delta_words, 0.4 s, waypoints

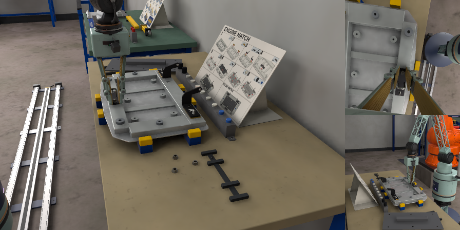R -209 469 992, -1 100 0, -96 -1 -28, 23. Camera 558, 0 48 88, 100 0 0

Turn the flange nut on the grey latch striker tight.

R left 8 away 6 tipright 1 close 1
